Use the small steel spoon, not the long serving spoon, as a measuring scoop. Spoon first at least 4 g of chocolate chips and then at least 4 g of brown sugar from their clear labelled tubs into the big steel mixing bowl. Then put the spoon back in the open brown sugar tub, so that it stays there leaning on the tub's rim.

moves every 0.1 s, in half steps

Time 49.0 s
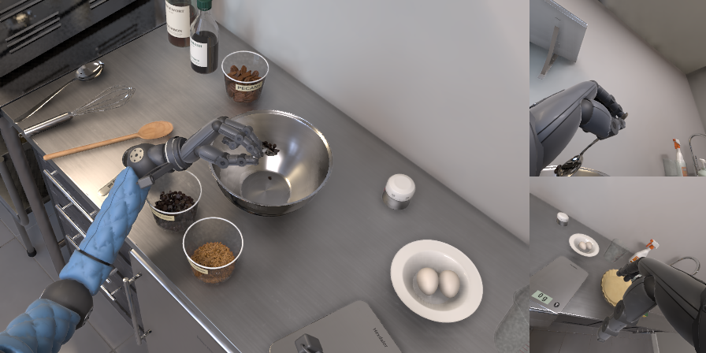C551 R555689308500600500589500546096t517487622i529606623m506607625r482607621e551658221 L513702423591507460472583451000t518460622i524446624m506449624r486457556e431748369

L509504534466502514500
L511504533469500510500
L508500525470498509500e489482516
L503494517475498508500
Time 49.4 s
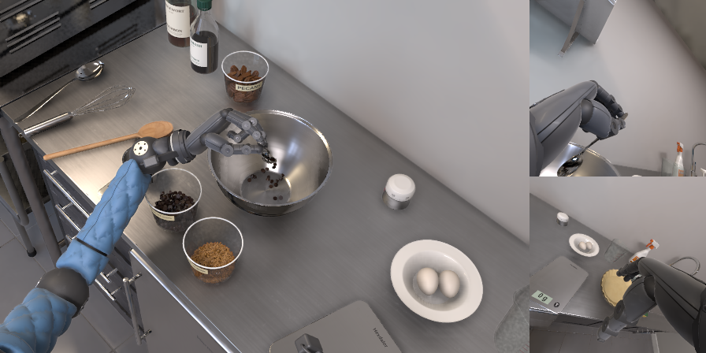C551 R555689308500600500589500546096t517487622i529606624m506607625r482607621e551658221 L515703430591505458466568435000t517460622i524446624m506449624r486457556e429744372

L494482501482494504500
L489470481487490501500
L480458460495488499500
L472450442501488495500
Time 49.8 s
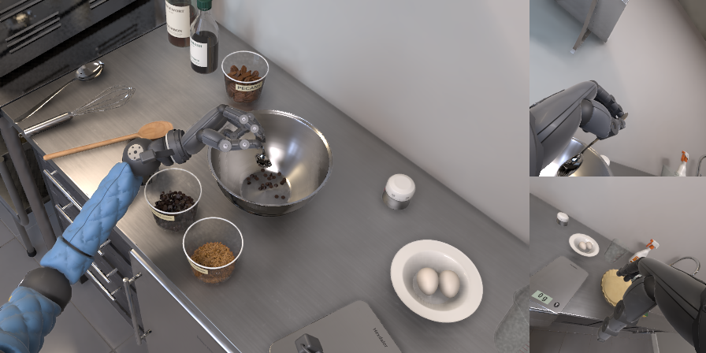C551 R555689308500600500589500546096t517487622i529606623m506607625r482607621e551658221 L513698428593502463469557424000t517460622i524446624m506449624r486457556e420745371

L464452426506492494500
L459458417507494496500
L456470412507496496500
L454482409509498495500e430510466
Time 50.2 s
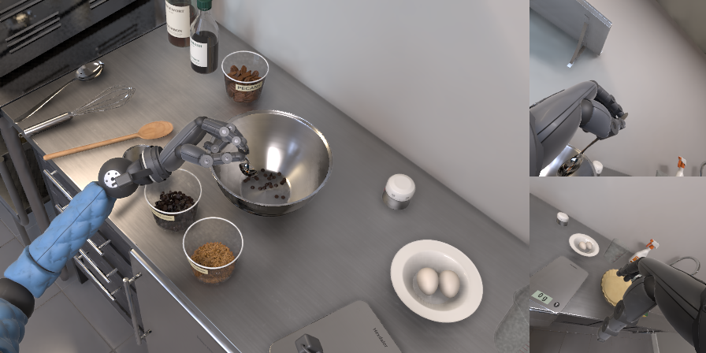C551 R555689308500600500589500546096t517487622i529606624m506607625r482607621e551658221 L504689411595500469475561425000t517460622i524446624m506449624r486457556e404747366

L454498406507496493500e434516454
L455508408506494494500e440524440
L457518414503492493500e448528434
L460524419503492493500e453528428
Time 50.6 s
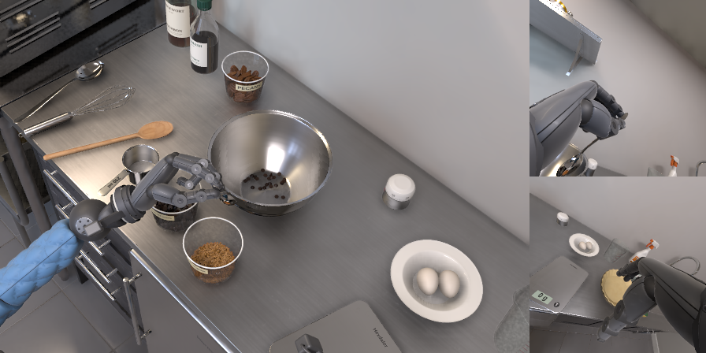C551 R555689308500600500589500546096t517487622i529606623m506607625r482607621e551658221 L495691392597497474482565426000t517460622i524446624m506449624r486457556e389751354

L465526428503490493500t503467482i498521489e464528426
L471520438503490493500e478528429
L484510463e494520456
Le502508487
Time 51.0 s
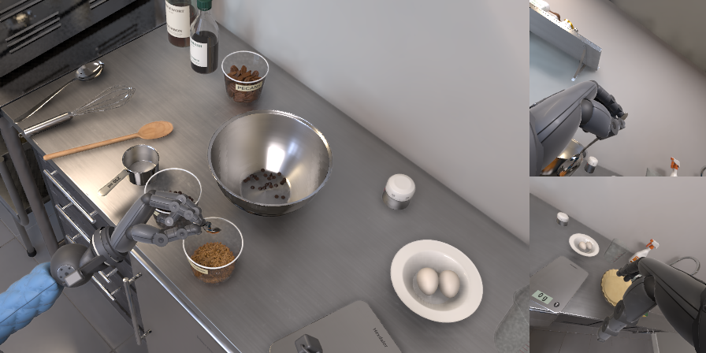C551 R555689308500600500589500546096t517487622i529606624m506607625r482607621e551658222 L489696380598493480490567426000t517460622i524446624m506449624r486457556e382756340

L501498497
hold
hold
L498510497498500501500
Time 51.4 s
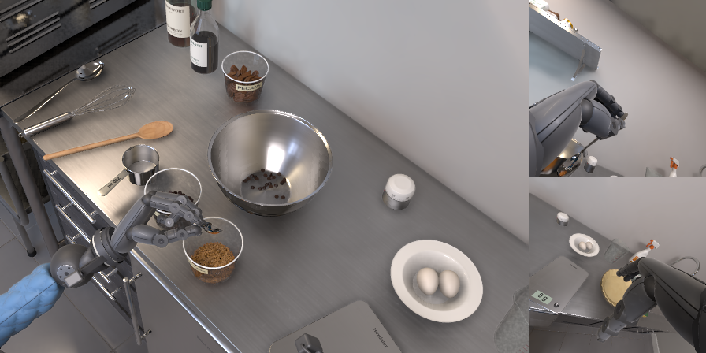C551 R555689308500600500589500546096t517487622i529606623m506607625r482607621e551658222 L489696380598494480489567427000t517460622i524446624m506449624r486457556e383756339

L498526497
L498538497496500500500
L500544496494500501500
L499550494492500502500
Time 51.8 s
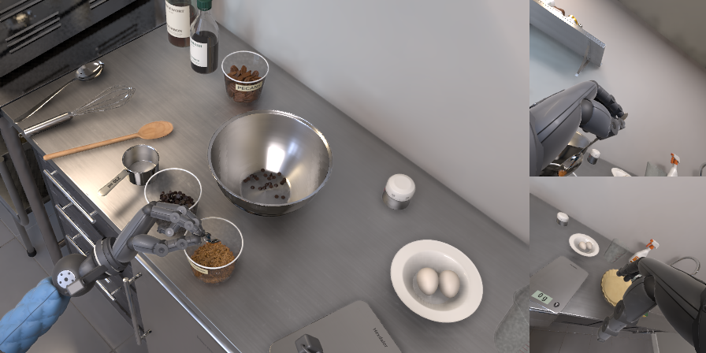C551 R555689308500600500589500546096t517487622i529606623m506607625r482607621e551658222 L489704380598494480489564424000t517460622i524446624m506449624r486457556e389764329

L499552494492500502500
L499548494494500501500
L498544497495500503500
L499540498495502503500e504504479
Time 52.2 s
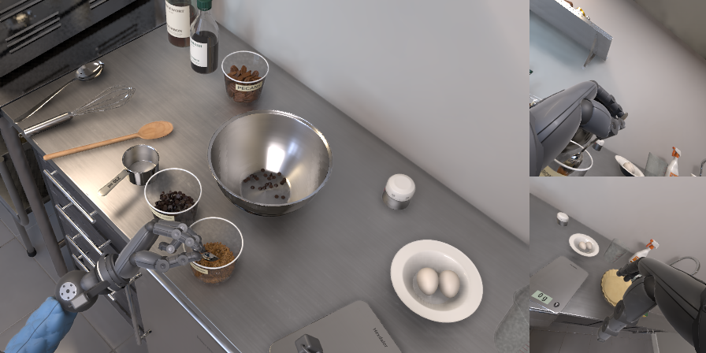C551 R555689308500600500589500546096t517487622i529606624m506607625r482607621e551658222 L489716379598494481488560421000t517460622i524446624m506449625r486457556e395768317

L500534500e495500489
L498528501e506504487
L498526501e519510481
L499524498508500498500e533514477
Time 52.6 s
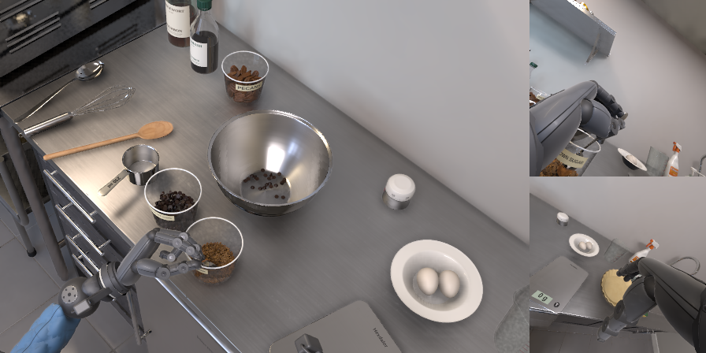C551 R555689308500600500589500546096t517487622i529606623m506607625r482607621e551658222 L489723379598494480487559420000t517460622i524446624m506449625r486457556e396769314

L500522496514498496500e545516475
L500518496519500493500e551516476
L498518497522500494500
L498518501520500495500
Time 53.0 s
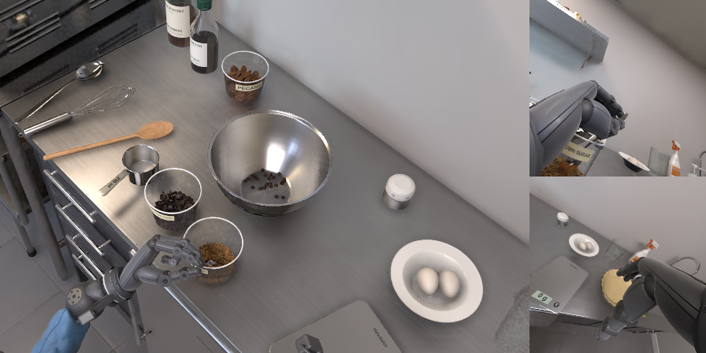C551 R555689308500600500589500546096t517487622i529606624m506607625r482607621e551658222 L489728379598493480490568427000t517460622i524446624m506449625r486457556e406772308

L501516502518500496500
L500512504516500495500
L501512506516500495500
L500510504516500495500
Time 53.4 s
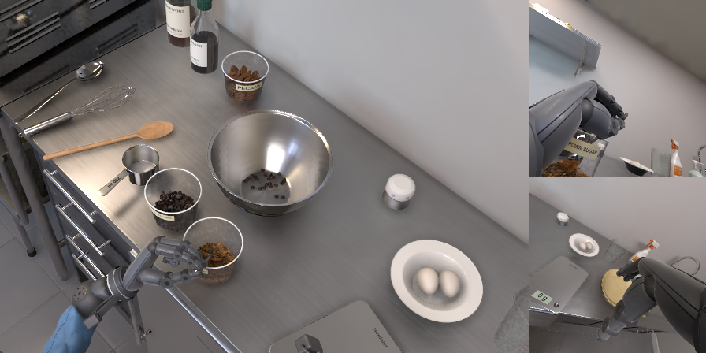C551 R555689308500600500589500546096t517487622i529606624m506607625r482607621e551658222 L489732380597492479493578438000t517460622i524446624m506449625r486457556e413773309

L500506500516500495500t505468483i498521489
L498504497516500495500
L499500494516500495500
L496498490516500495500
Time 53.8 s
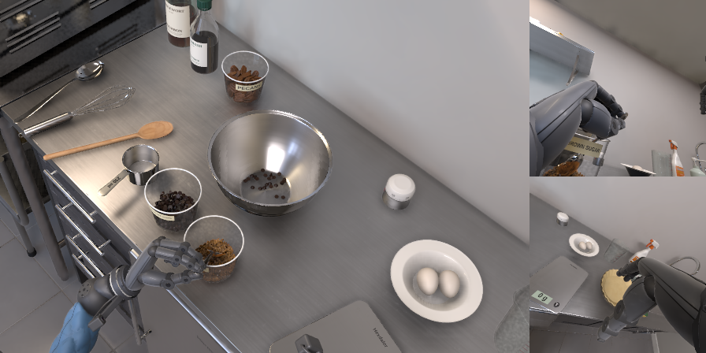C551 R555689308500600500589500546096t517487622i529606624m506607625r482607621e551658222 L489734380597491478496585448000t517460622i524446624m506449624r486457556e417774311

L495498489516500495500
L496498486518500496500
L495498484520502495500
L495500484522502494500
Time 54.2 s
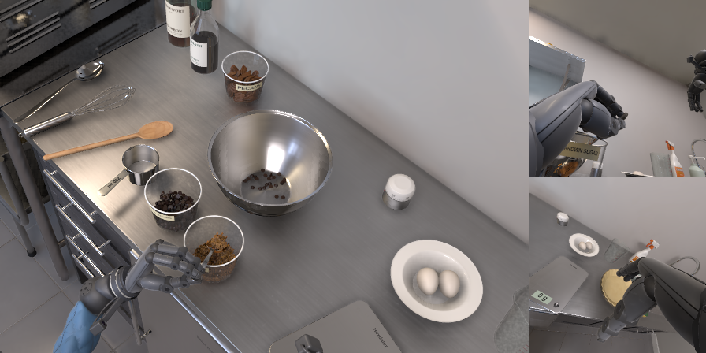C551 R555689308500600500589500546096t517487622i529606623m506607625r482607621e551658222 L488734378597490476499591459000t517460622i524446624m506449625r486457556e419774311

L495500484524500493500
L495500484525500492500
L495502484525500492500
L494500483528500492500
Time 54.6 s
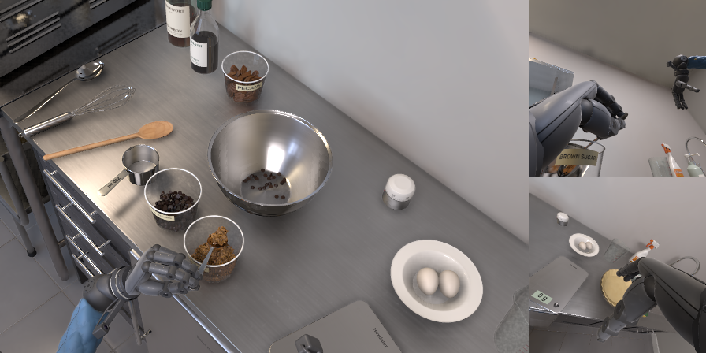C551 R555689308500600500589500546096t517487622i529606624m506607625r482607621e551658222 L488735375596489475505597477000t517460622i524446624m506449625r486457556e422774313

L494498483530500491500
L494494483530500491500
L494490483529500494500
L494488483531502497500
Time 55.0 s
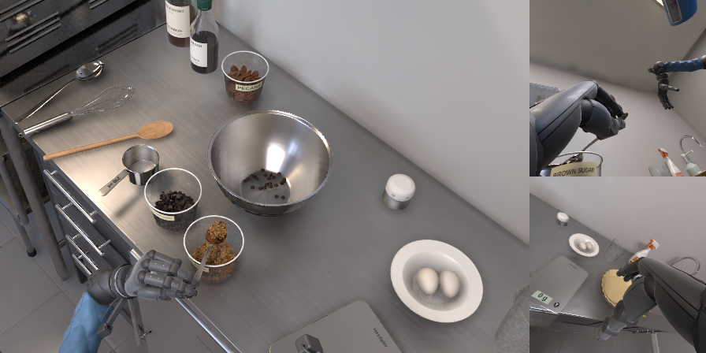C551 R555689308500600500589500546096t517487622i529606624m506607625r482607621e551658222 L487734371596490473511599499000t517460622i524446624m506449624r486457556e424774316

L496488486532502499500
L496490490533502503500
L496492493534500505500
L497492495528500504500e486494534
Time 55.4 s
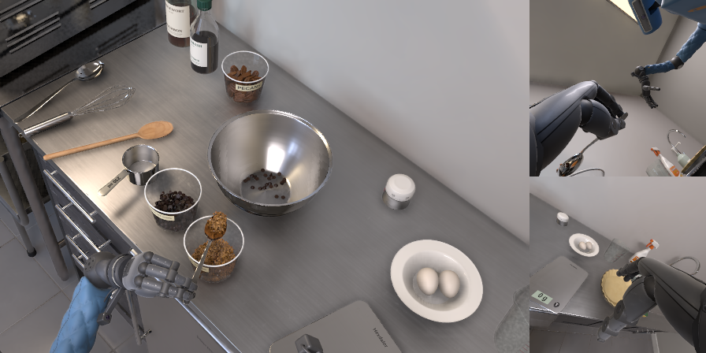C551 R555689308500600500589500546096t517487622i529606624m506607625r482607621e551658222 L486733369595497470509598520000t517460622i524446624m506449625r486457556e423773323

L496494498521500504500e477494531
L497496499511500503500
L499496498
hold
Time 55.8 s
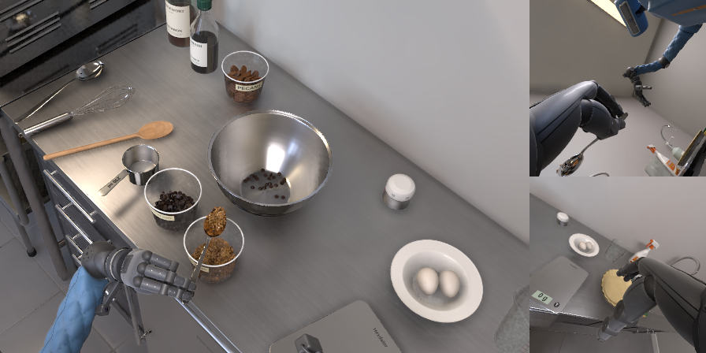C551 R555689308500600500589500546096t517487622i529606624m506607625r482607621e551658222 L485733370596503471507594533000t517460622i524446624m506449625r486457556e419772326

hold
L498496497502500499500
hold
hold
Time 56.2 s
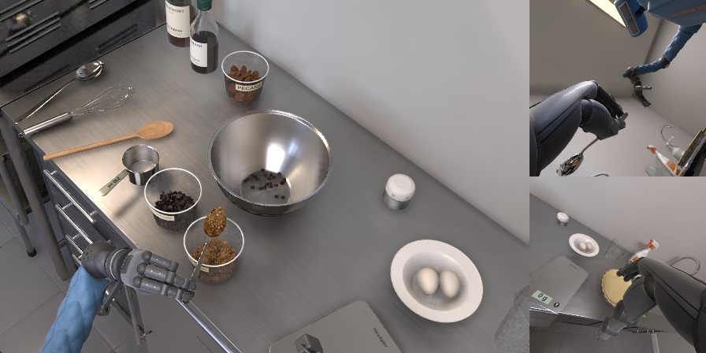C551 R555689308500600500589500546096t517487622i529606623m506607625r482607621e551658222 L485733369596503471507594533000t517460622i524446624m506449625r486457556e420772326

hold
hold
hold
L502472499
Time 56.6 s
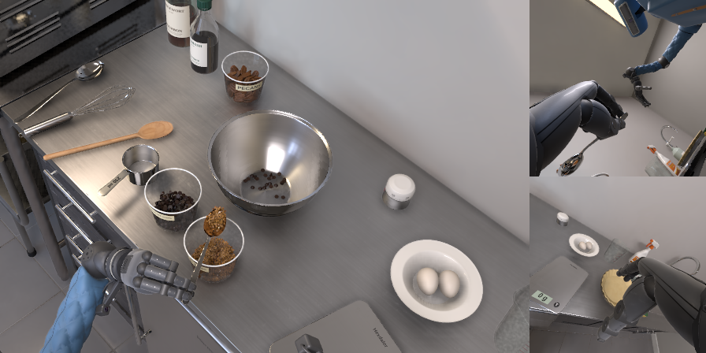C551 R555689308500600500589500546096t517487622i529606624m506607625r482607621e551658222 L485733369596503471507594533000t517460622i524446624m506449625r486457556e420772326

L501448502498500501500
L502432503
L502428503498500501500
L505426509497502499500
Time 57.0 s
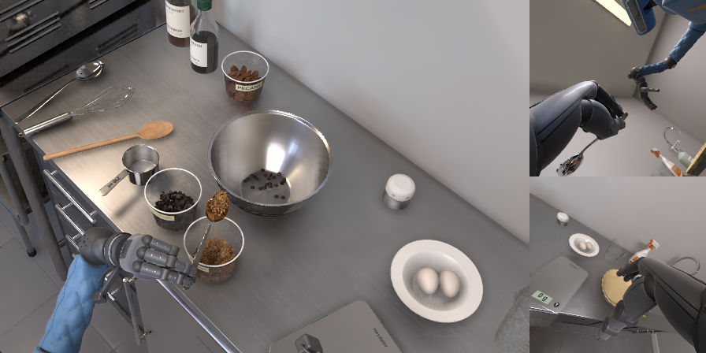C551 R555689308500600500589500546096t517487622i529606623m506607625r482607621e551658222 L486720371595504470506595532000t517460622i524446624m506449625r486457556e420771332

L507426515497502499500
L515434524496500500500e511482552
L521446534496498500500
L529458548496500500500t504468483i498522488
